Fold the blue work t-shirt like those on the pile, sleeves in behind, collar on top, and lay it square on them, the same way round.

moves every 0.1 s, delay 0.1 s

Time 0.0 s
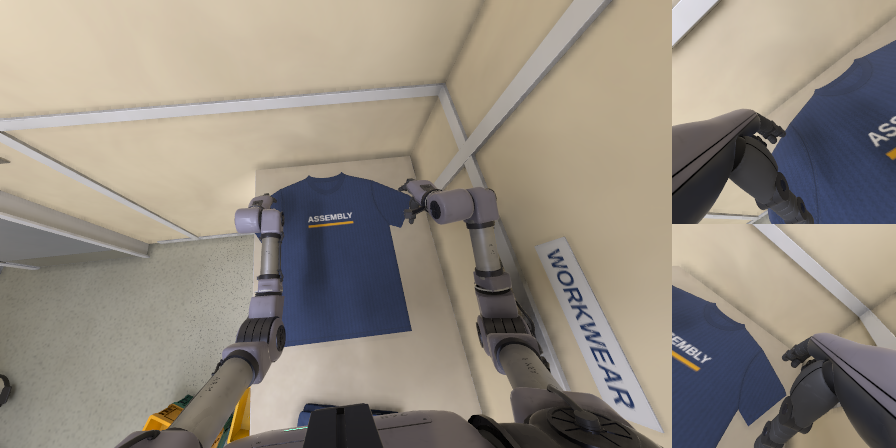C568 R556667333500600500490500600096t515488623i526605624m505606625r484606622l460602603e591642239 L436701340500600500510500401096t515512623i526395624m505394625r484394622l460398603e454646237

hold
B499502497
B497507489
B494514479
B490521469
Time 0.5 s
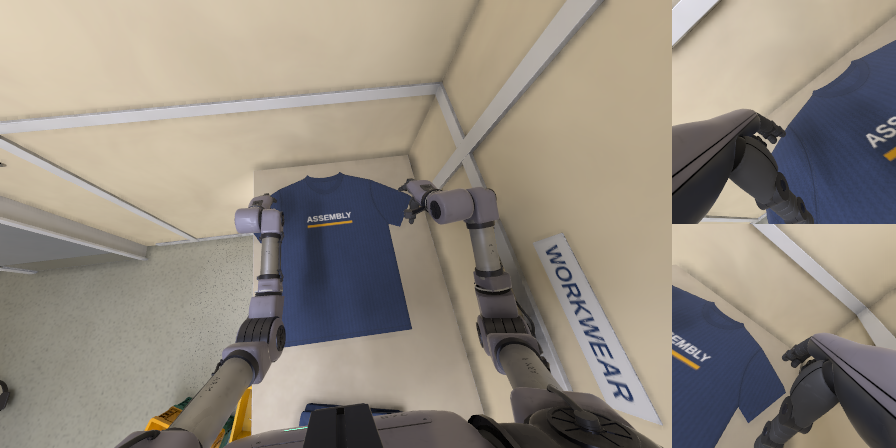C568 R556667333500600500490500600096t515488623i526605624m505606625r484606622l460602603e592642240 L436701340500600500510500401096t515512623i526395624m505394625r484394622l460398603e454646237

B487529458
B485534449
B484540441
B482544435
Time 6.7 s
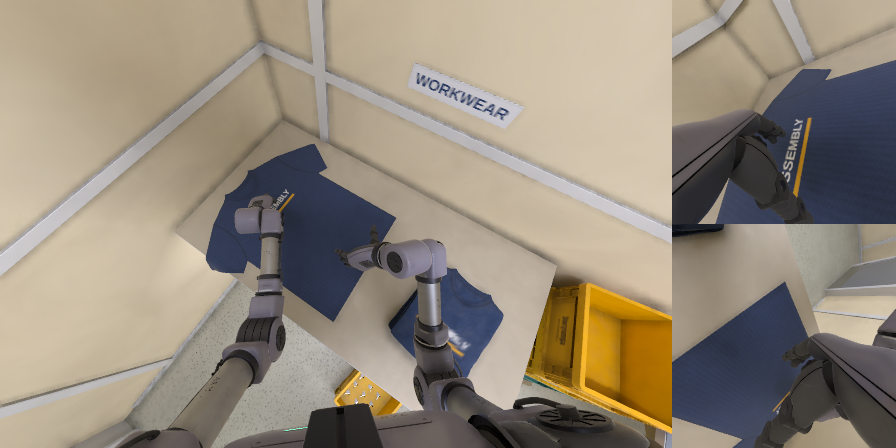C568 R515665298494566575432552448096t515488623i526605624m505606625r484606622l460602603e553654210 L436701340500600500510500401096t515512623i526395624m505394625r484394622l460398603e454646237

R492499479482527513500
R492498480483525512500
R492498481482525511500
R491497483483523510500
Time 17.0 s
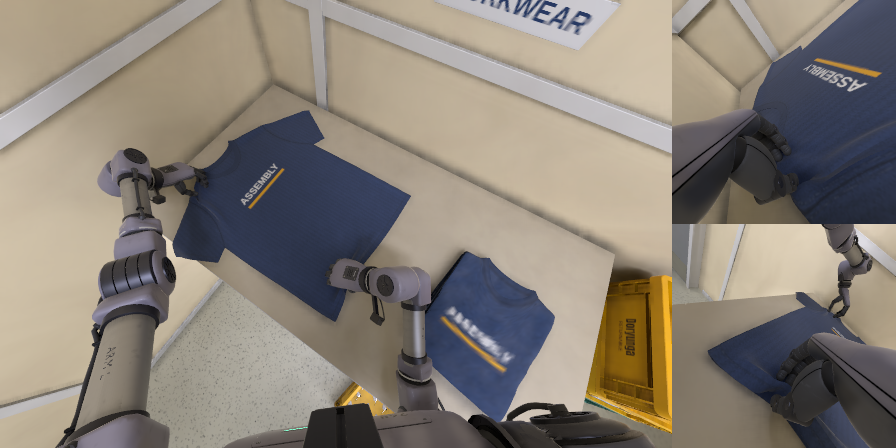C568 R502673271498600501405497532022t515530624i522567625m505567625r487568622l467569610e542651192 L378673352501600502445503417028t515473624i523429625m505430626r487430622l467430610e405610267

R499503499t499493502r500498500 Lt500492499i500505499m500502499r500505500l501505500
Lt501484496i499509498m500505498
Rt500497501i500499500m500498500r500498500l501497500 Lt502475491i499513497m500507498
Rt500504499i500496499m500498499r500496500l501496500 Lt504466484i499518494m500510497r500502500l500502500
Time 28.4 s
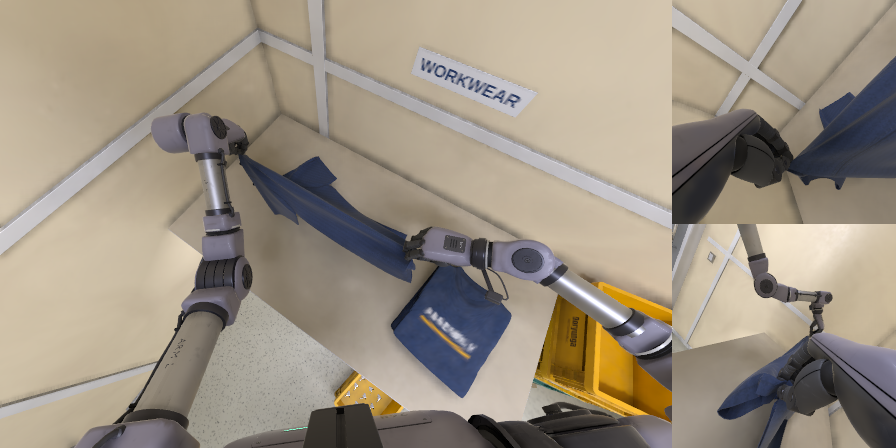C568 R546642284468594511411466531000t512546621i521556626m505558626r489549622l471550609e637595216 L423641365479597515444500417000t515448619i521443624m505444624r489446621l470446609e438622268

R500479500e500479500 L500480500e500480500
R500479500e501477500 L500479500e500479500
R500480500e500481499 L500480500e500480500
R500480500e500480499 L500480500e500479500
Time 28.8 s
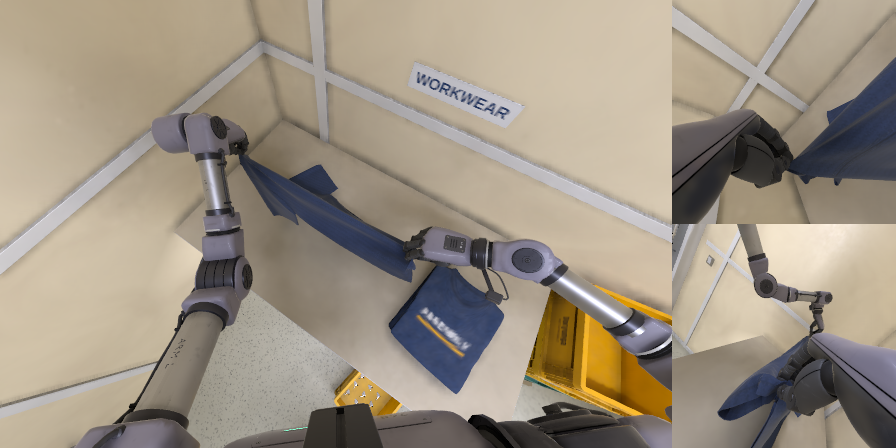C568 R546642284468594511411466531000t512546621i521556626m505558626r489549622l471550609e637596216 L423642365479597514444500417000t515448619i521443624m505444624r489446621l470446609e438623268

R500479500e500478500 L500479500e500479500
R500479500e500479499 L500479500e500479500
R500479500e500478500 L500478500e500478500
R500479500e501478500 L499479500e500479501
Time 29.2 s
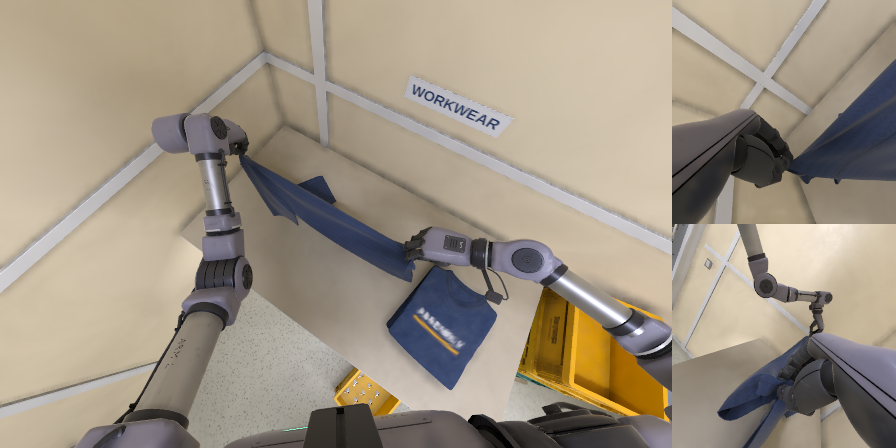C568 R546642284468594511411466531000t512546621i521556626m505558626r489549622l471550609e637595216 L423642365479597514444500417000t515448619i521443624m505444624r489446621l470446609e438622268

R500479500e500479500 L500479501e500479500
R500479500e500481499 L500480500e500479500
R500480500e499482499 L500480500e500479500
R500481500e498485497 L500481500e500479500
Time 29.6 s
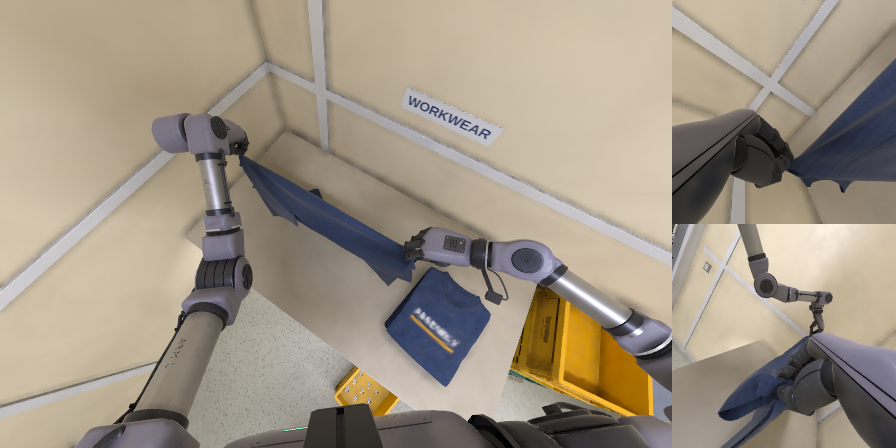C568 R546642284468594511411466531000t512546621i521556626m505558626r489548622l471550609e637596216 L423642365479597514444500417000t515448619i521443624m505444624r489446621l470446609e438624268

R500485501e495493494 L500484501e500481499
R500492500e496497496 L500491500e500488499
R500496500
hold
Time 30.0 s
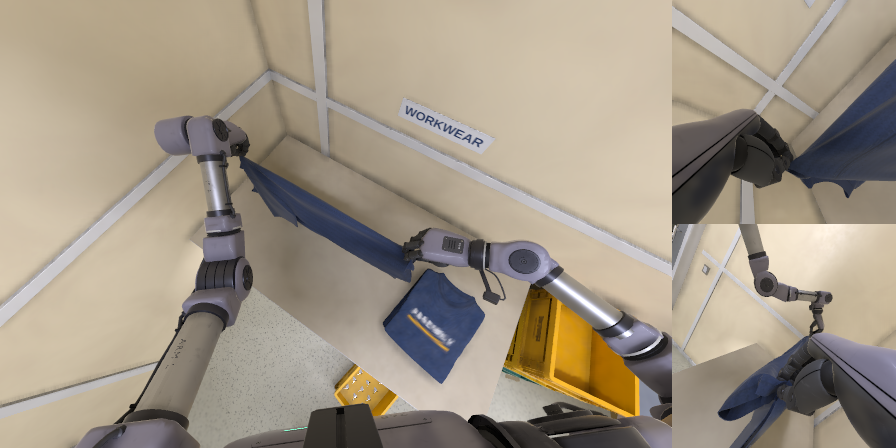C568 R546644284468594511411466531000t512546621i521556626m505558626r489548622l471550609e635601215 L423644365479597514444500417000t515448619i521443624m505444624r489446621l470446609e438624268

hold
hold
hold
hold
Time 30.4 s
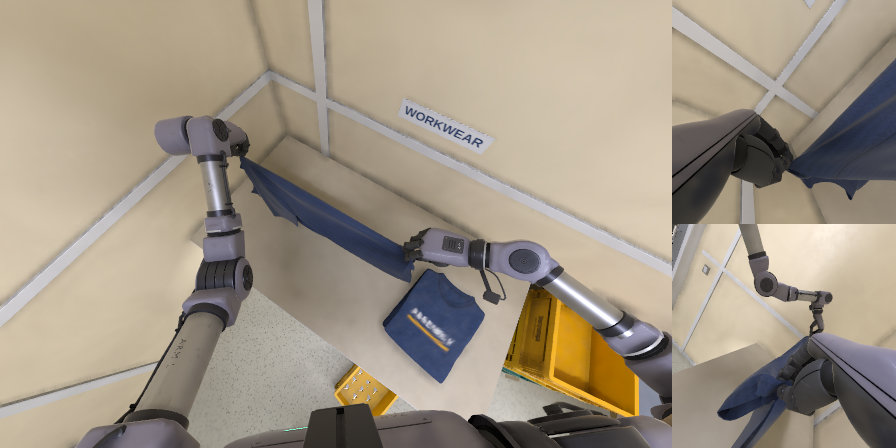C568 R546644284468594511411466531000t512546621i521556626m505558626r489548622l471550609e635600215 L423643365479597514444500417000t515448619i521443624m505444624r489446621l470446609e438624268

hold
B497502500
B492507500
B485513500
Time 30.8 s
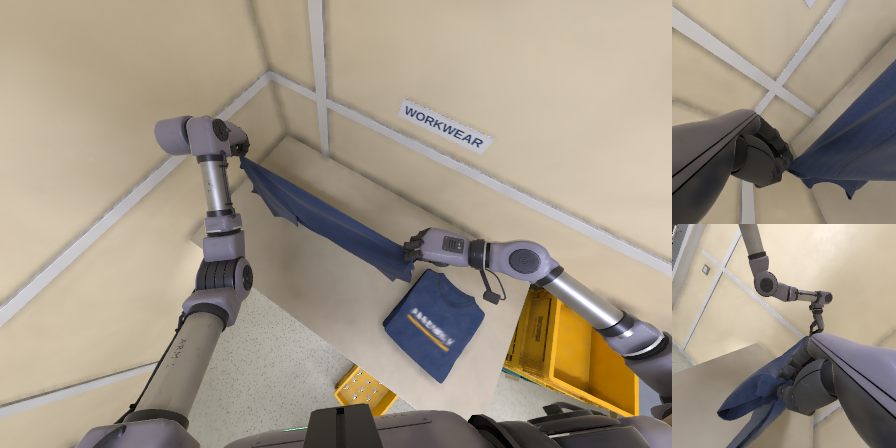C568 R546644284468594511411466531000t512546621i521556626m505558626r489548622l471550609e635600214 L423643365479597515444500417000t515448619i521443624m505444624r489446621l470446609e438624267

B478519500
L499500499 B471524500
B465529500
B461533500
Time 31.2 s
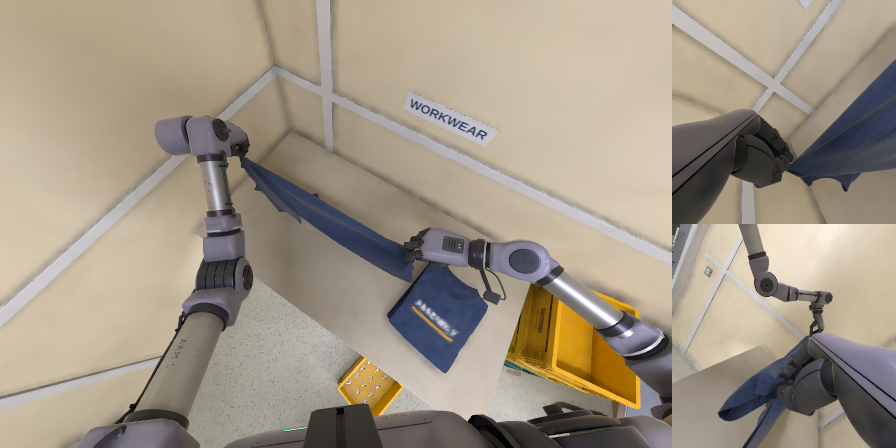C568 R546644284468594511411466531000t512546621i521556626m505558626r489548622l471550609e634600213 L423643365479597514444500417000t515448619i521443624m505444624r489446621l470446609e437624266

B456537500
B452540500
B450541500
R500500500501500500500 B448543500
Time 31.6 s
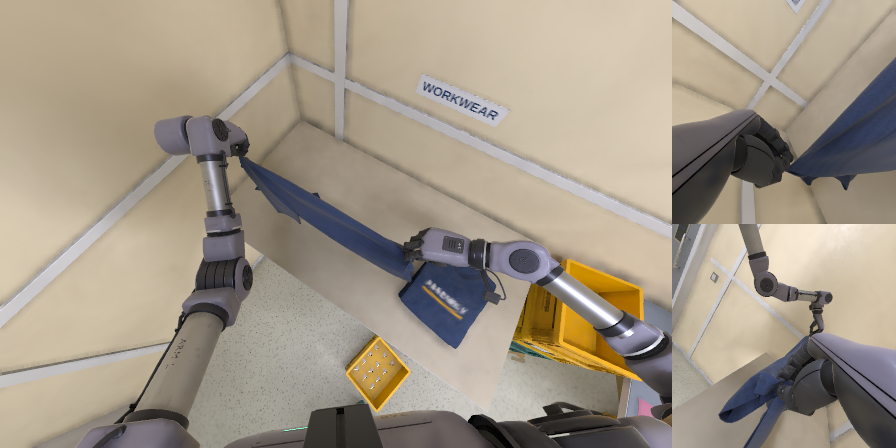C568 R546644284468594511411466531000t512546621i521556626m505558626r489548622l471550609e635600215 L423643365479597514444500417000t515448619i521443624m505444624r489446621l470446609e438624268

B447544501
B448544501
B448544500
B450542500
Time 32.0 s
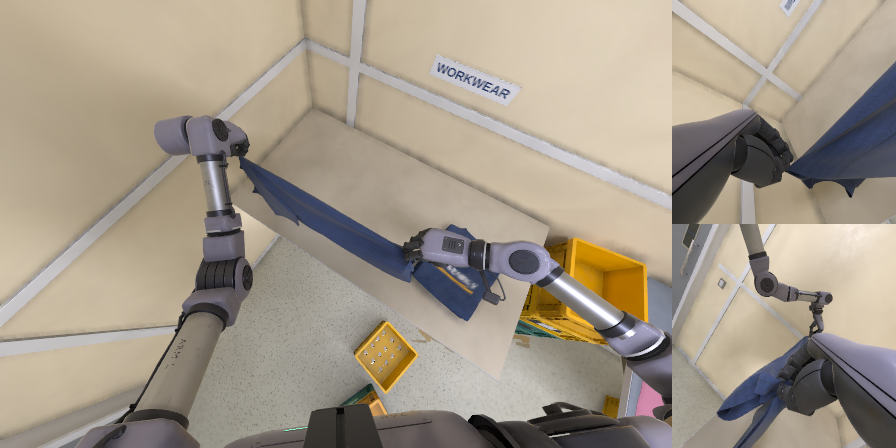C568 R546644284468594511411466530000t512546621i521556626m505558626r489548622l471550609e633600212 L423643365479597514444500417000t515448619i521443624m505444624r489446621l470446609e436624265

B454539500
B458536500
B461533500
B467527500
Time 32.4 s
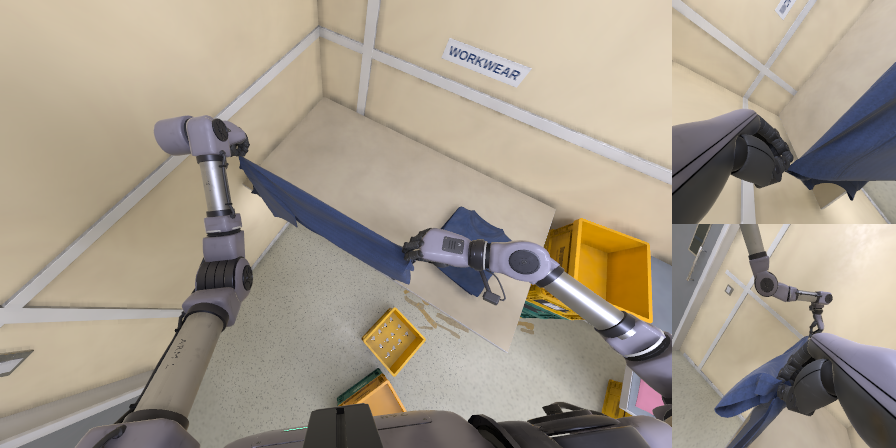C568 R546644284468594511411466530000t512546621i521556626m505558626r489548622l471550609e634600213 L423643365479597514444500417000t515448619i521443624m505444624r489446621l470446609e437624266

R501499501 B473522500
B479517500
B486512500
B493506500
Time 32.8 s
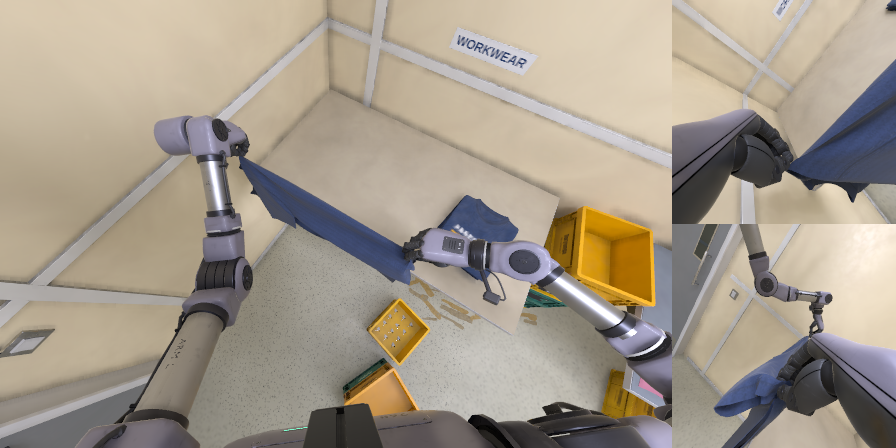C568 R546644284468594511411466530000t512546621i521556626m505558626r489548622l471550609e636599215 L423643365479597514444500417000t515448619i521443624m505444624r489446621l470446609e438624268

hold
hold
hold
hold
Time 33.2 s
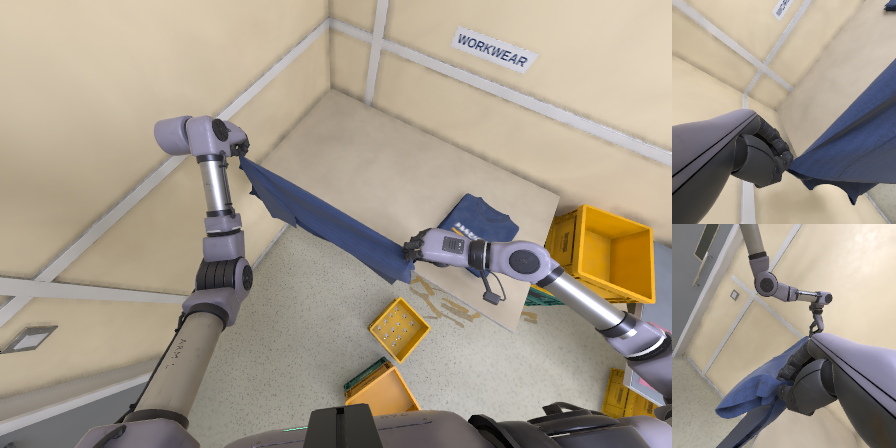C568 R546644284468594511411466530000t512546621i521556626m505558626r489548622l471550609e636599215 L423643365479597515444500417000t515448619i521443624m505444624r489446621l470446609e438624268

hold
hold
hold
hold
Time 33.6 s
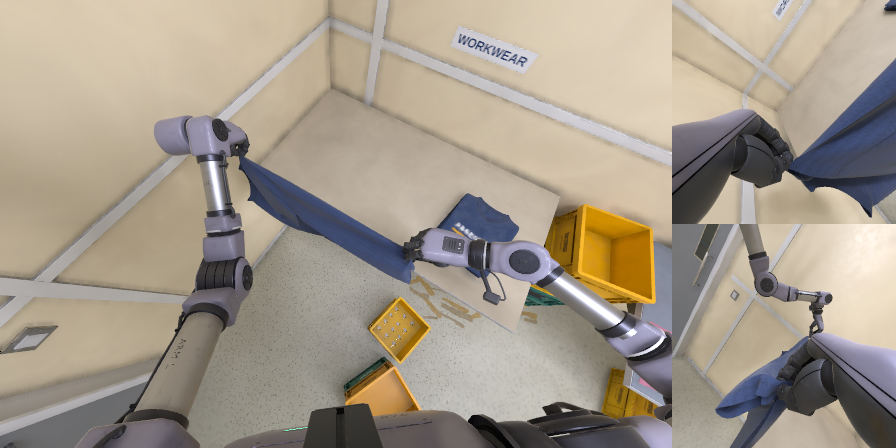C568 R546644284468594511411466530000t512546621i521556626m505558626r489548622l471550609e636599215 L423643365479597514444500417000t515448619i521443624m505444624r489446621l470446609e438624268

hold
R500500500 L500500500
R500503500e500503500 L500503500e500503500
R500508500e500507500 L500508500e500508500
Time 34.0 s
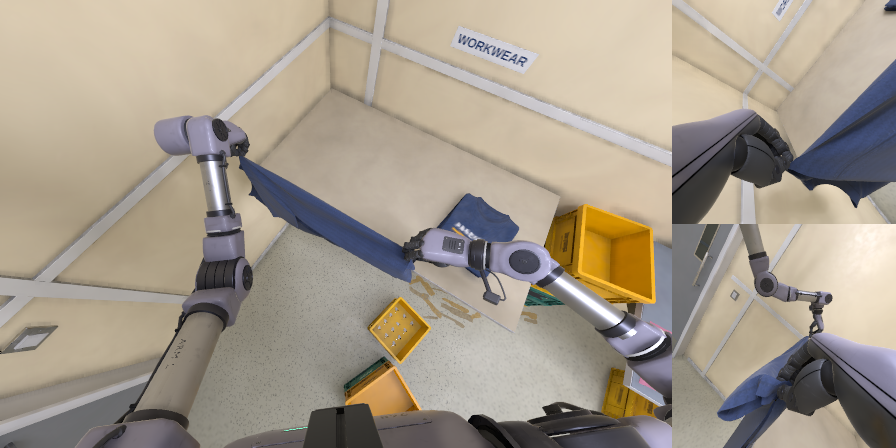C568 R546644284468594511411466530000t512546621i521556626m505558626r489548622l471550609e636599215 L423643365479597514444500417000t515448619i521443624m505444624r489446621l470446609e438624268

R500512500e501512501 L500513500e500513500
R500516500e501516501 L500517500e500517500
R500521500e499523499 L500520500e500520500
R500525500e496530497 L500524500e500521499
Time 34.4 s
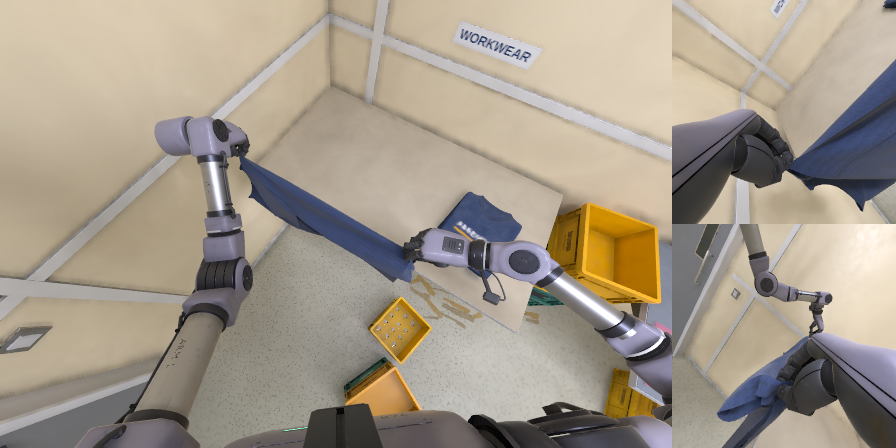C568 R546644284468594511411466530000t512546621i521556626m505558626r489548622l471550609e636600215 L423644365479597514444500417000t515448619i521443624m505444624r489446621l470446609e438624268

R500525500e496530496 L500525500e500522499
R500522500e498524499 L500522500e500521499
R500518501e500519501 L500518500e500519500
R500518501e501517502 L500518501e500519500
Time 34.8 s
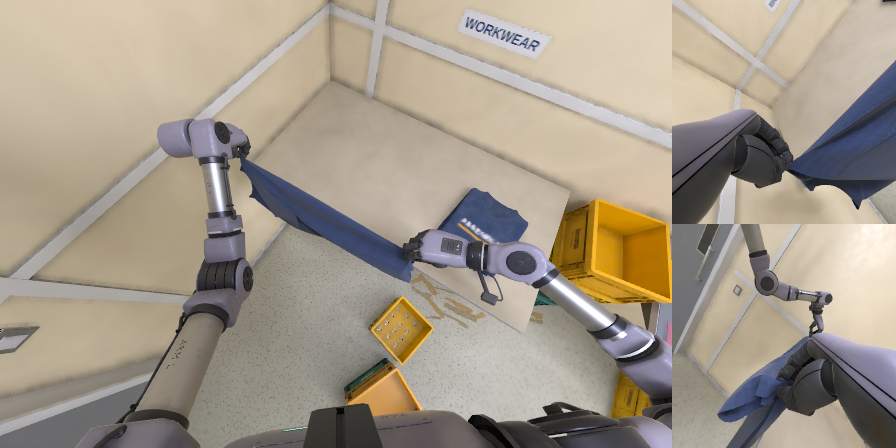C568 R546646284468594511411466530000t512546621i521556626m505558626r489548622l471550609e634603213 L423645365479597514444500417000t515448619i521443624m505444624r489446621l470446609e438625267

R500519500e501518501 L499519500e500520500
R500521500e500520500 L500521500e500521500
R500521500e500522500 L500522500e500521500
R500520500e500520500 L500520500e500520500
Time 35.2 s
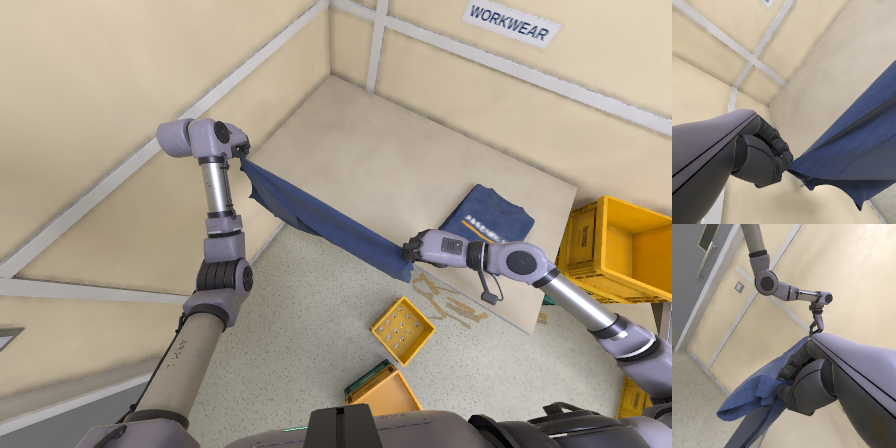C568 R546646284468594511411466530000t512546621i521556626m505558626r489548622l471550609e634603213 L423645365479597514444500417000t515448619i521443624m505444624r489446621l470446609e438625267

R500519500e501518501 L500519500e500520500
R500519500e500519500 L500519500e500520500
R500519500e500519500 L500519501r500501500e500519500
R500519500e501518501 L499519500e500519501
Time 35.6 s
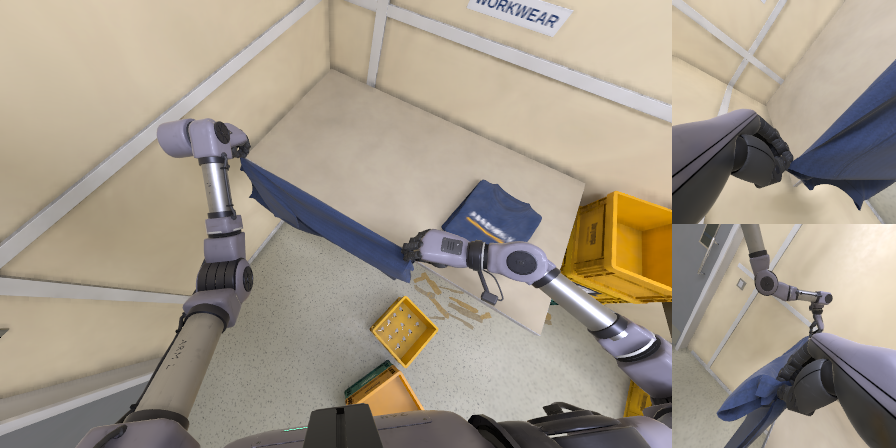C568 R546646284468594511411466530000t512546621i521556626m505558626r489548622l471550609e634604213 L423645365479597514444500417000t515448619i521443624m505444624r489446621l470446609e438626267

R500519500e501519501 L500519500e500520500
R500520500e500521500 L500519500e500520500
R500521500e500521500 L500520500e500520500
R500519500e501519501 L500520500e500520500
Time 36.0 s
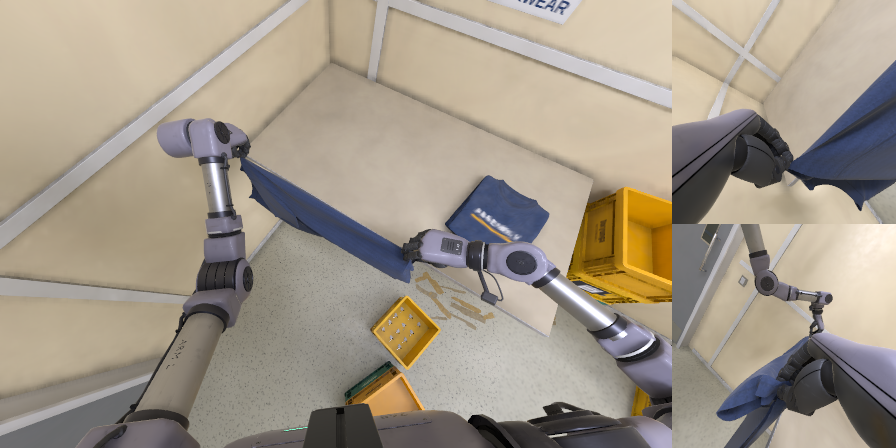C568 R546646284468594511411466530000t512546621i521556626m505558626r489548622l471550609e634604213 L423645365479597514444500417000t515448619i521443624m505445624r489447621l470446609e438626267

R500518501e501517501 L500519501e500520500
R500520500e500520500 L500520500e500520500
R500520500e500520500 L500519500e500520500
R500520500e500519500 L500520500e500520500
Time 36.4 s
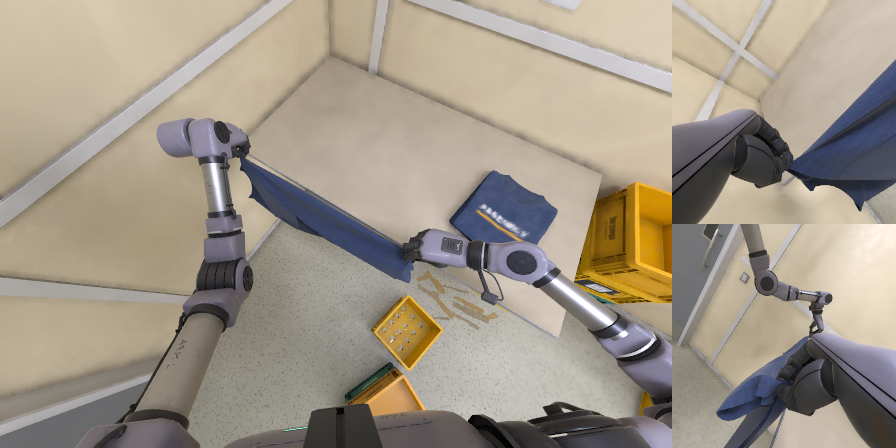C568 R546646284468594511411466530000t512546621i521556626m505558626r489548622l471550609e634603213 L423645365479597514444500417000t515448619i521443624m505445624r489447621l470446609e438625267

R500519500e501518501 L500519501e500520500
R500517500e503513503 L500517500e500519501
R500511500e506505506 L499511500e499516502
R500507501e504503504 L500507500e500511501
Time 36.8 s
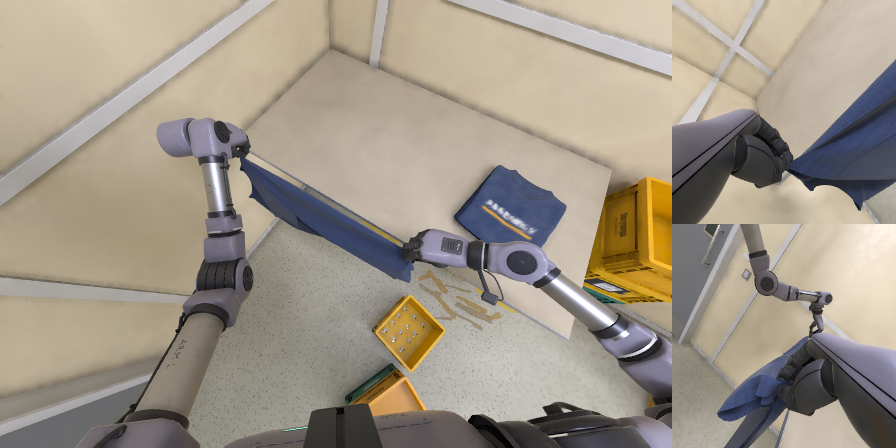C568 R546645284468594511411466530000t512546621i521556626m505558626r489548622l471550609e635602214 L423645365479597514444500417000t515448619i521443624m505445624r489447621l470446609e438624267

R500503500 L500502500
hold
hold
hold
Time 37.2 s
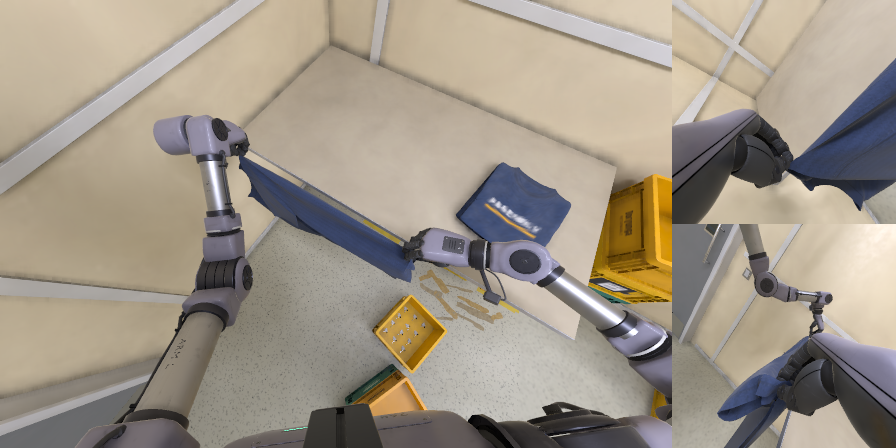C568 R546644284468594511411466530000t512546621i521556626m505558626r489548622l471550609e636599215 L423643365479597514444500417000t515448619i521443624m505445624r489447621l470446609e438624268

hold
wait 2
B503498500
B508493500
B514488500
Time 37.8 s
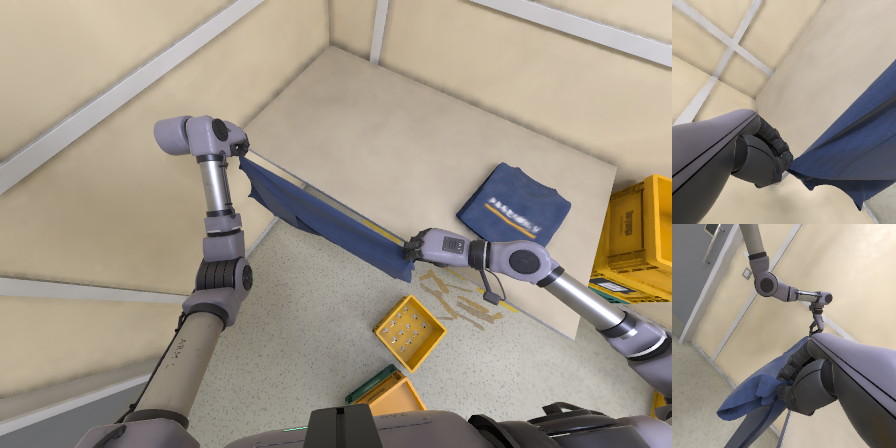C569 R546644284468594511411466530000t512546621i521556626m505558626r489548622l471550609e636599215 L423643365479597514444500417000t515448619i521443624m505445624r489447621l470446609e438624267

B519484500
B525480501
L500500501 B531475501
B535471501
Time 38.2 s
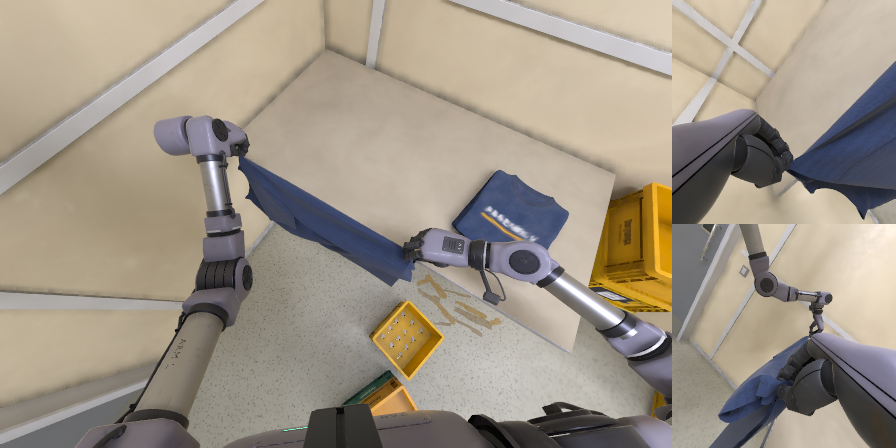C568 R546644284468594511411466530000t512546621i521556626m505558626r489548622l471550609e635599213 L423643365479597514444500417000t515448619i521443624m505445624r489447621l470446609e437624266

B539467500
B544464501
B547462501
B550459501
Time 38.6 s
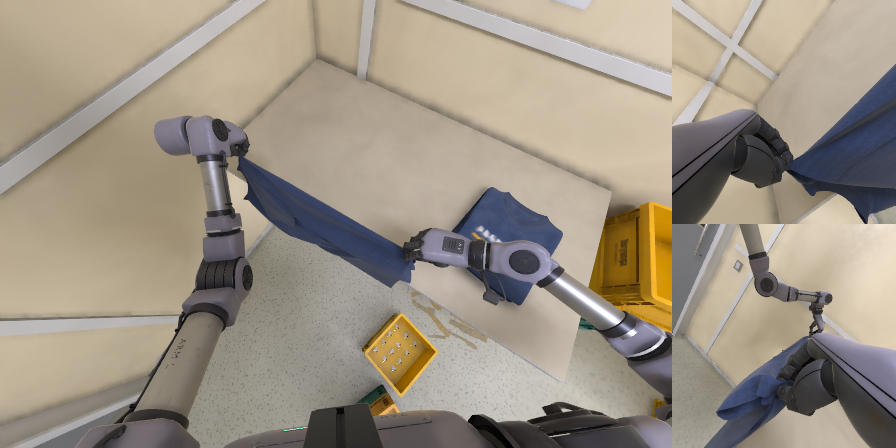C568 R546644284468594511411466530000t512546621i521556626m505558626r489548622l471550609e634599212 L423643365479597514444500417000t515448619i521443624m505445624r489447621l470446609e436624265

B551457501
B552456501
B554454501
B554455501
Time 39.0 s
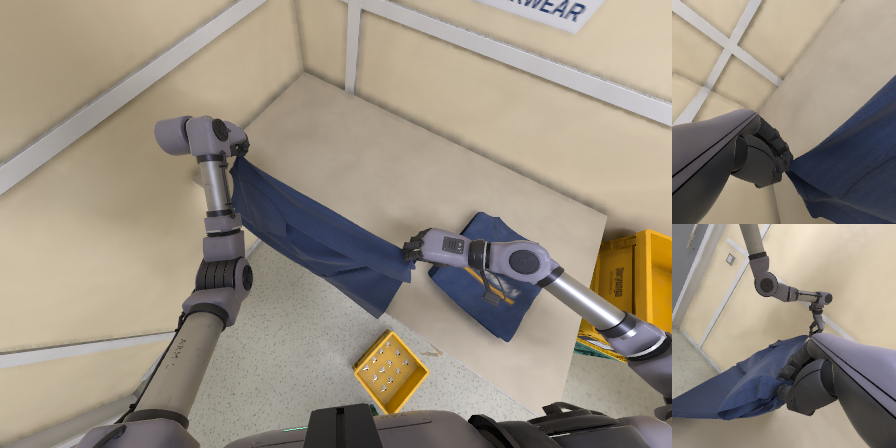C568 R546644284468594511411466530000t512546621i521556626m505558626r489548622l471550609e634599212 L423643365479597514444500417000t515448619i521443624m505445624r489447621l470446609e436624265

B553455501
B552456501
B551456501
B550457501
